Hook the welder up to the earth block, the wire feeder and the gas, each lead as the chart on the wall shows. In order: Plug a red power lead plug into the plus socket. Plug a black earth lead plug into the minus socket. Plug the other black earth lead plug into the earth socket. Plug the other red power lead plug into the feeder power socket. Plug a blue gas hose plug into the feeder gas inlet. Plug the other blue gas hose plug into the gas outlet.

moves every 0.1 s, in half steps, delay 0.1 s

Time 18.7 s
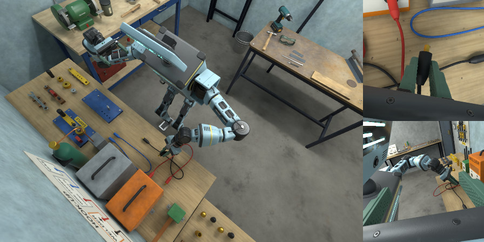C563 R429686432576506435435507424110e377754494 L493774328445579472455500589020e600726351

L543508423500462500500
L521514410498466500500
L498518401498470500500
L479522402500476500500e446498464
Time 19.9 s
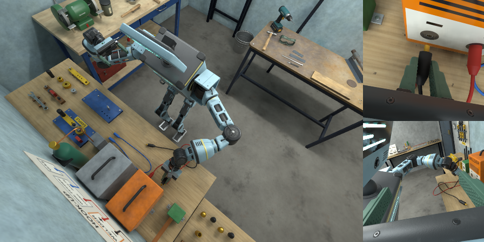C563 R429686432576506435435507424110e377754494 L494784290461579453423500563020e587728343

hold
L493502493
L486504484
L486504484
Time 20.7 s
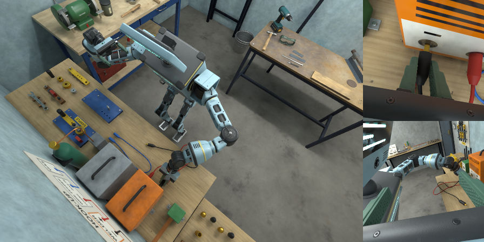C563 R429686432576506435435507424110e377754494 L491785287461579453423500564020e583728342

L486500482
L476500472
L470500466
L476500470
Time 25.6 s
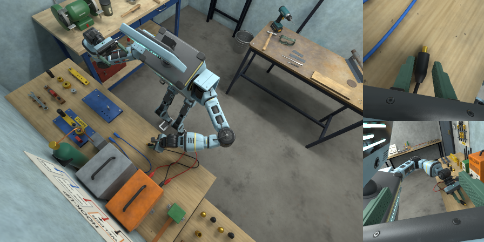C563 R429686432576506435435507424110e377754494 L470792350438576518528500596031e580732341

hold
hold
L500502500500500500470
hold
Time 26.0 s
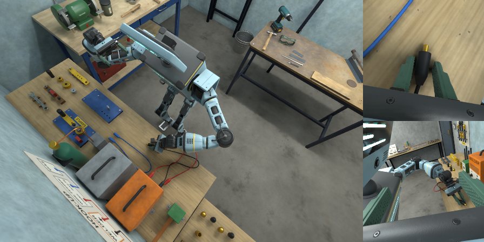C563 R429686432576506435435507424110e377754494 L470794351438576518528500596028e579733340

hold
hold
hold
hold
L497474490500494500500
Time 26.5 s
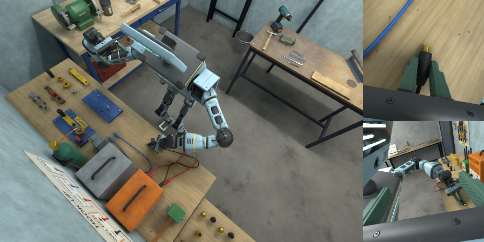C563 R429686432576506435435507424110e377754494 L470794351438576519529500596019e579733340

L497444477500486500500
L506420460500476500500
L519416448500470500500
L538430433500466500500e546474518
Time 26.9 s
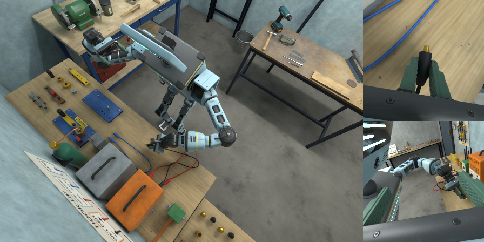C563 R429686432576506435435507424110e377754494 L471780343436576508513500599019e583728342

L553452423500464500500e551480523
L566476416500466500500e557494528
L574492417500468498500e554504530
L576498416500468500500e548504529
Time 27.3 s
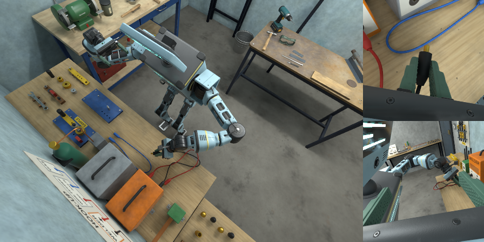C563 R429686432576506435435507424110e377754494 L484773325436576492488500599019e595726347

L576502416500468500500e543502528
L574502415500468498500
L574500417500468498500
L576502418500468498500
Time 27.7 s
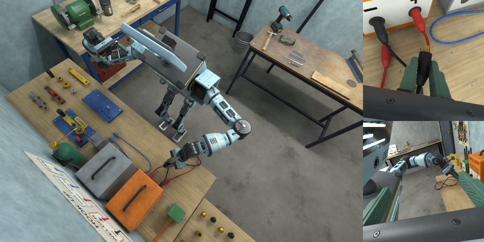C563 R429686432576506435435507424110e377754494 L500773307440577478465500594019e603727353

L576502416500466500500
L575502413500466500500
L573502413498468500500
L569506413500468498500
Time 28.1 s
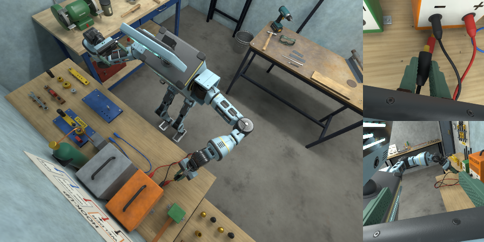C563 R429686432576506435435507424110e377754494 L516774288447577464443500582019e606728356

L565512412500466498500
L549522412500468500500
L530534417498472500500
L507540436498480498500e463500473
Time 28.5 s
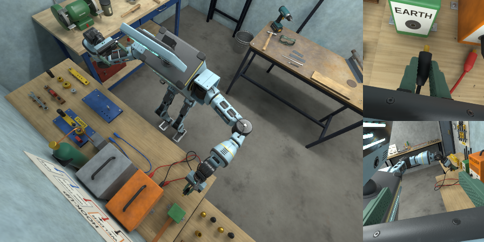C563 R429686432576506435435507424110e377754494 L526778272456577454427499568019e604728354

L491538460e467498477
L491520481498498500500
L497508495
hold
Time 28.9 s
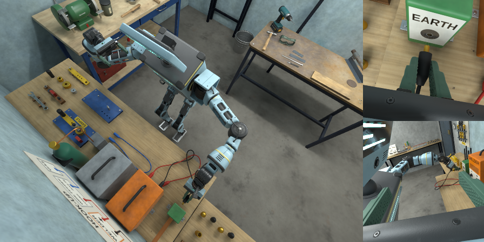C563 R429686432576506435435507424110e377754494 L526784264460577451423500563019e597728349

hold
L489500490
L480502481
L478502481
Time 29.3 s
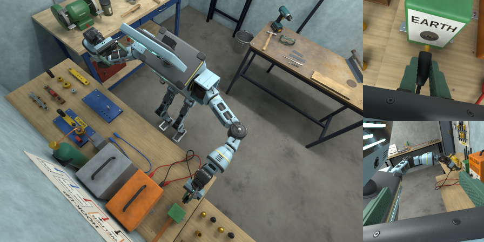C563 R429686432576506435435507424110e377754494 L524784263460577451423500564019e596728348

L484500484
L486498484
L485500480
L474500472
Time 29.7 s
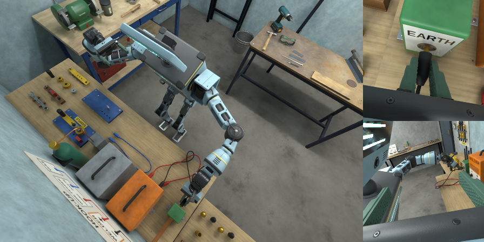C563 R429686432576506435435507424110e377754494 L521784259460578451422500563019e591729346

L470500468
L474500472
hold
hold
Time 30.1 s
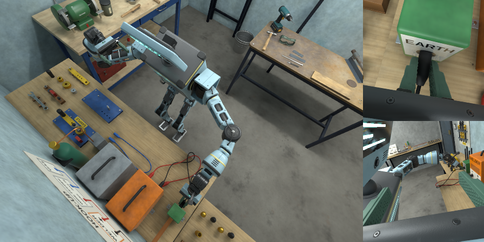C563 R430686433576506435435507424110e377754494 L520784257461579452423500564019e587729343

hold
L477498477
L484498486
L493498495
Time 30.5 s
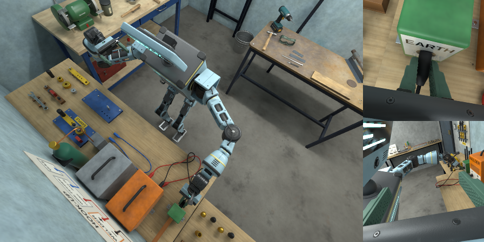C563 R430686433576506435435507424110e377754494 L520784257461579452423500564019e587729343

L496498501
L497498506
L497498506
hold
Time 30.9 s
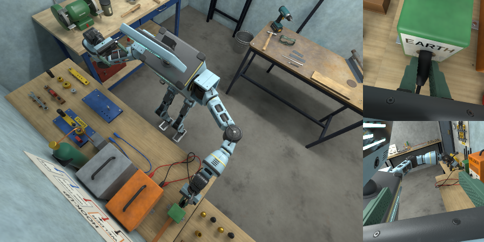C563 R429686431576506435435507424110e377754494 L520785257460577451422500563019e589729344

hold
L495498503500502502514
L497494504
L505476511
L515456520500506502500
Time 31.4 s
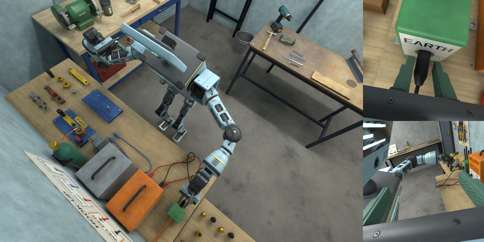C563 R429686432576506435435507424110e377754494 L520783258459577451423500564033e590729345

L512444532498516502500
L506446541498524502500
L492464543500530502500
L482486540500534502500
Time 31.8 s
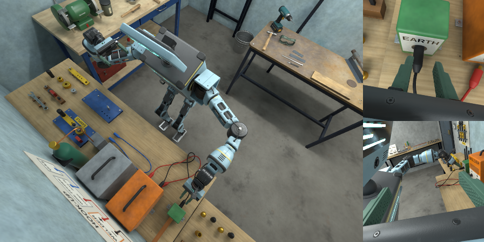C563 R429686432576506435435507424110e377754494 L522772265452576455432500573033e598727349

L477500537500534502500
L477502537500534502500
L477500537497534504500
L477500537497534504500
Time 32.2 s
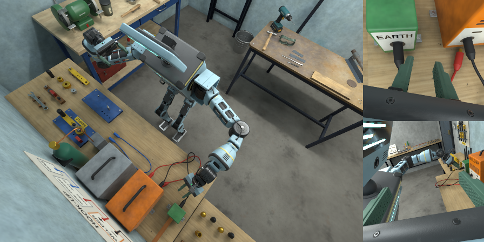C563 R429686432576506435435507424110e377754494 L517771274442575468452500588033e599728350

L477502537500534502500
L477504537500534502500
L474522539500532502500e495496495
L474538541500530502500e489502492
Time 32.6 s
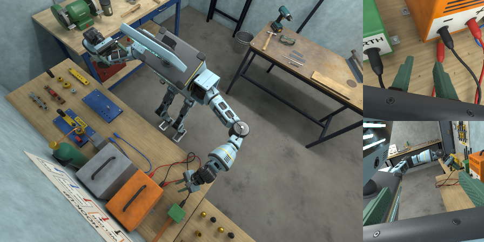C563 R429686432576506435435507424110e377754494 L512772282434573483475500597033e599728350

L479544531500522502500
L489544521502512502500
L495526509500506502500
hold
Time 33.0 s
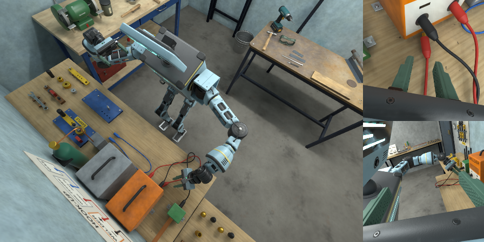C563 R429686432576506435435507424110e377754494 L509780288431572492489500599033e597730349

L500500500500500500500
hold
L496504499
L476518499
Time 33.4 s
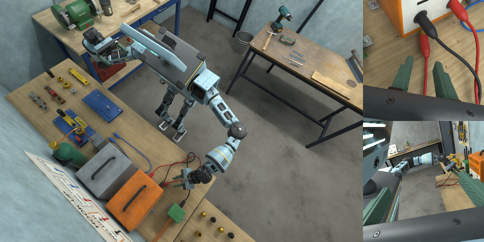C563 R429686432576506435435507424110e377754494 L508782288431572492489500599033e597730349

L456534496500498500500
L446542495
L448540495
L456536496
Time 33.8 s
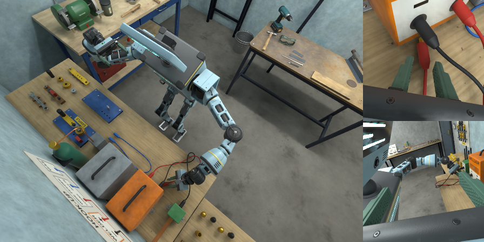C563 R429686432576506435435507424110e377754494 L499789287431572492489500599033e592732346

L466528495
L482516498
L494504499
hold
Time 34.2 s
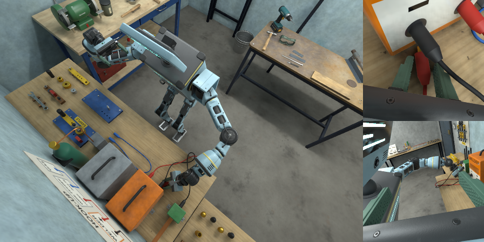C563 R429686432576506435435507424110e377754494 L493794287431572492488500599033e585734343

L500500500500500500467
hold
hold
hold
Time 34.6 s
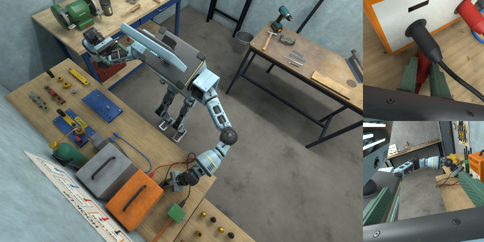C563 R429686432576506435435507424110e377754494 L493794287431572492488500599020e585734343

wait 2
L528494504
L555486508
L569468514500496500500
L564448521500490500500
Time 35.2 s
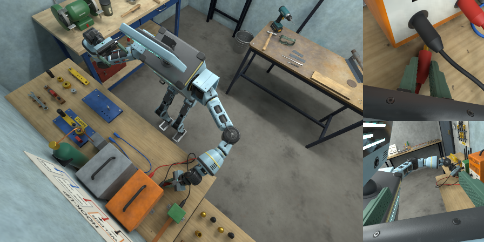C563 R429686431576506435435507424110e377754494 L501792288431572492488500599020e593733347

L539422528500482500500
L509410536500478500500
L473426547500474498500
L446450557502470500500
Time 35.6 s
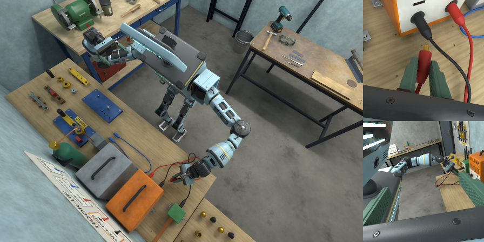C563 R429686432576506435435507424110e377754494 L507775294433572482474501597020e603728353

L425476560502468500500
L419492561500470500500e463492473
L415498561500472500500e446488464
L413500563500472500500e429488458
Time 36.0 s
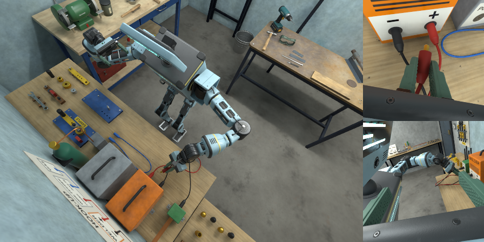C563 R429686432576506435435507424110e377754494 L494771306438573470456500590020e600727351

L411502562500470500500
L411504560500470502500
L409508558502470502500
L409512556502470500500e368500465
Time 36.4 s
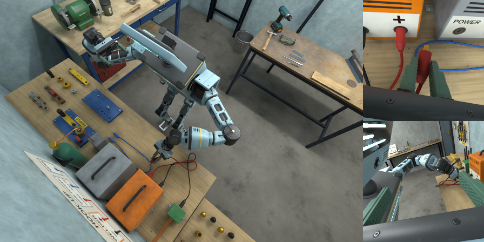C563 R429686432576506435435507424110e377754494 L475771320446573458439501579020e582726341

L411524542500474500500e370506476
L416540525500478500500e381516487
L437548503500486500500
L459542488
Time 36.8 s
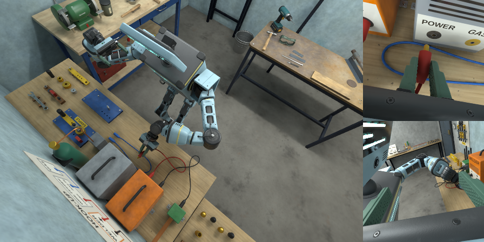C563 R429686432576506435435507424110e377754494 L454778329456573448424500565020e551729336

L482528487
hold
L500500500
L500500500500498500500
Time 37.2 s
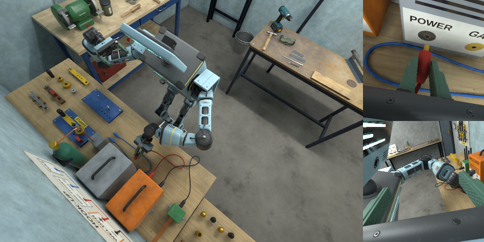C563 R429686432576506435435507424110e377754494 L451783327456573448423500564020e548731336

L500500500
hold
hold
L497500492
L491500481
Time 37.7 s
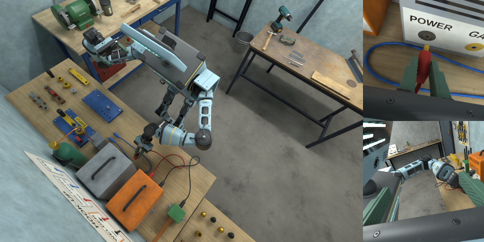C563 R429686432576506435435507424110e377754494 L451783327457573447423500563020e548731336

L489502480
L491502489
L495500493
L495498493
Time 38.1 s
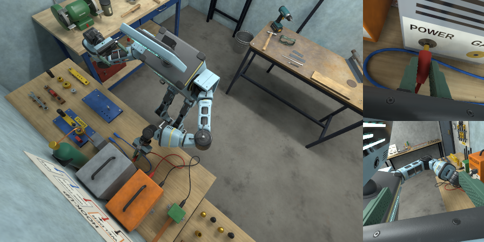C563 R429686432576506435435507424110e377754494 L449784323457573447423500563020e547731336

L491500489
L486500484
L478498471e482494501
L469498461
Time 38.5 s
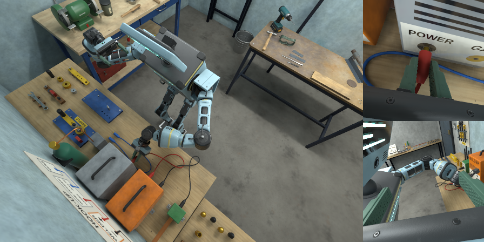C563 R429686432576506435435507424110e377754494 L447784321457574448423500563020e545731336

L473498464
hold
L478496469
hold
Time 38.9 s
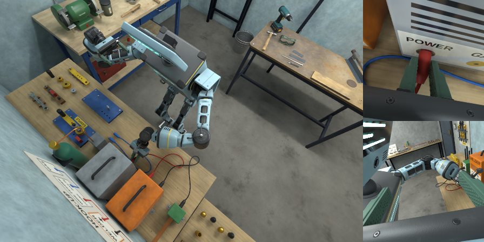C563 R430686433576506435435507424110e377754494 L446784320458575449423500564020e544731337

L478496471
L485496478
L493496489
L498496498
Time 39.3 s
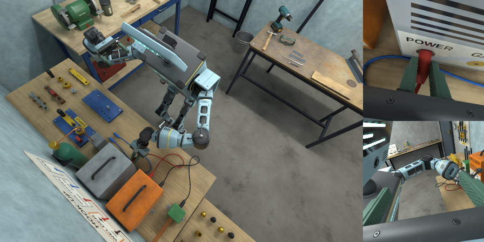C563 R429686432576506435435507424110e377754494 L446784320458575449423500564020e544731336

L502496502
L502496502
L502496502
hold
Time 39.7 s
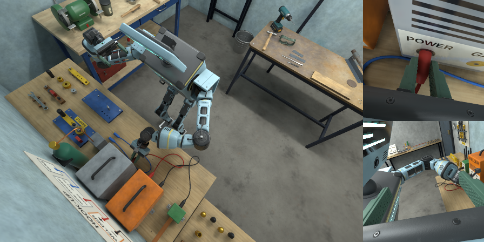C563 R429686431576506435435507424110e377754494 L446784320457574448423500564020e545731336

hold
L500496500498500502514
L502492502
L514474516500504500500
L526456532502510498500
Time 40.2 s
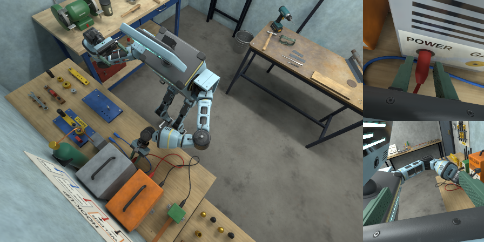C563 R429686432576506435435507424110e377754494 L446783321456573447423500564034e547730336

L522448543502522498500e541466498
L511454550502532498500
L494472546502536498500
L479490537502538498500
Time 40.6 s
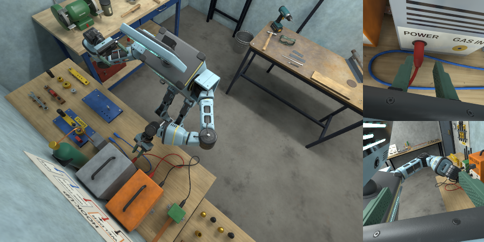C563 R429686432576506435435507424110e377754494 L450772330448574457436500577034e554725336

L473500533500538498500
L471500532500538498500
L471500532502538498500e490494501
L473500533502538498497e490490501
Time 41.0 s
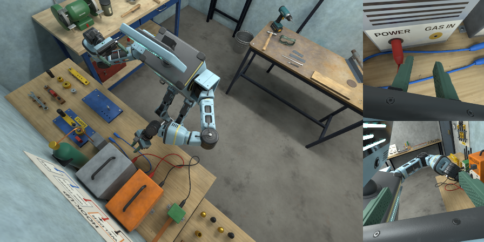C563 R429686432576506435435507424110e377754494 L445772338439575474460500592034e553725336

L473500533500538498500
L471500532501538496500
L469500532501538496500
L469500532500538498500
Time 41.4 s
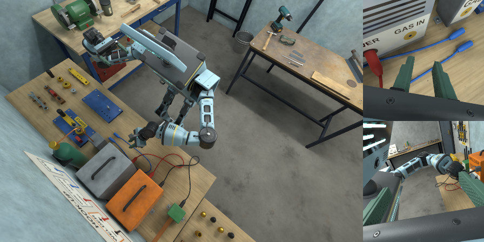C563 R429686432576506435435507424110e377754494 L439772344436576489484500599031e550724336

L471502532500540498500
L471500532500540498500
L469498532500538498500
L469500532498538498500
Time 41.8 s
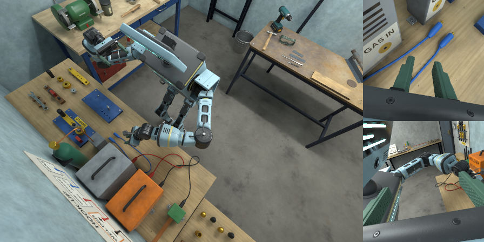C563 R429686432576506435435507424110e377754494 L432772352437577510516500599031e542725336

L469502534498538498500
L467504534498538498500
L459514531500538498500
L453526530500538498500
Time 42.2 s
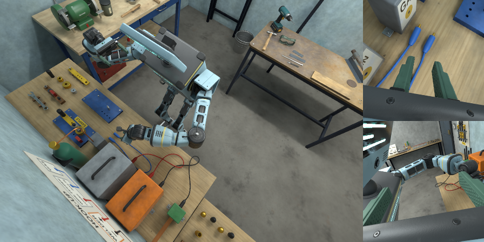C563 R429686432576506435435507424110e377754494 L426772358443578525540500592031e535727338

L455536522498530498500
L460536515498520498500
L477524507
L494508503498502500500
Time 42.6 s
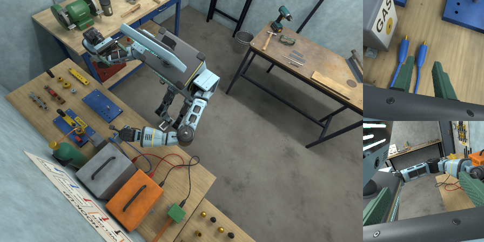C563 R429686432576506435435507424110e377754494 L417779363451579536559500581031e521733342

hold
hold
L491518505500502500500
L482536514
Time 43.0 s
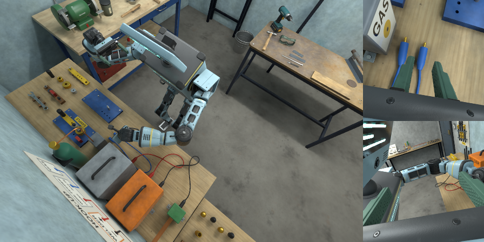C563 R429686432576506435435507424110e377754494 L416780363451579536560500580031e519734343

L477548519500504500500e474518515
L479548517
L486546510
L493538505
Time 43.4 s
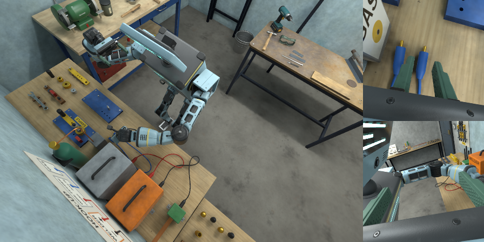C563 R429686432576506435435507424110e377754494 L412788367452579538562500579031e515738345

L498520502
hold
L500500500
L500500500500500500470
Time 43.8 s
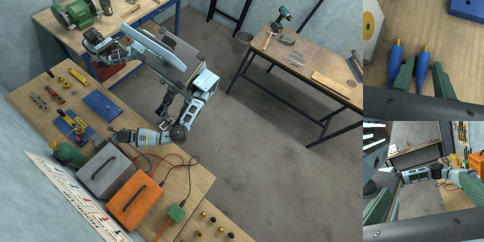C563 R429686432576506435435507424110e377754494 L411794367452579538562500579031e514741346

hold
hold
hold
hold
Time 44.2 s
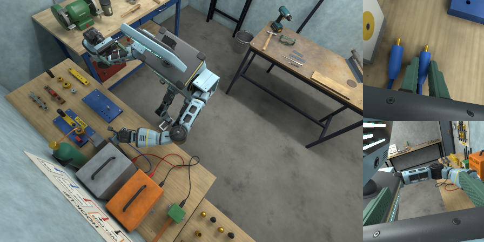C563 R429686432576506435435507424110e377754494 L411794367452579538562500579017e514741346

hold
L504472503500496500500
L509440505500492500500
L515414506500488500500
L519404507500484500500
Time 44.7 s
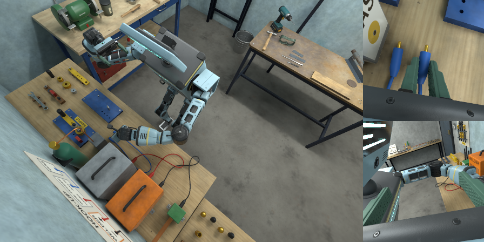C563 R429686432576506435435507424110e377754494 L412785368451579535558500581017e516737345

L523396509500482500500
L527398508500478500500
L531402508500472500500e536428491
L535410507500468500500e541426494
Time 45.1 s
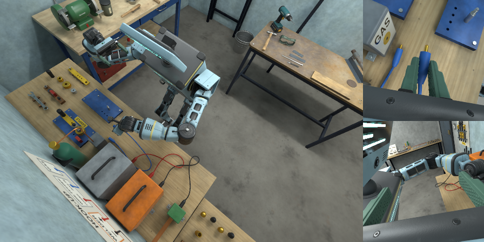C563 R429686432576506435435507424110e377754494 L419761370445580525543501590017e525720341

L537424507502466500500e541434498
L538442503502464500500
L538458501500464500500
L538474501500464500500
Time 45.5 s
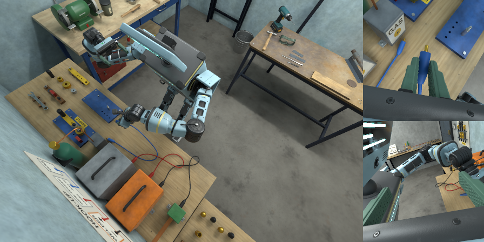C563 R429686432576506435435507424110e377754494 L427748371440579511518500598017e533707341

L536484501502464500500
L536492501502464500500
L536496501500464500500
L536500501500464500500
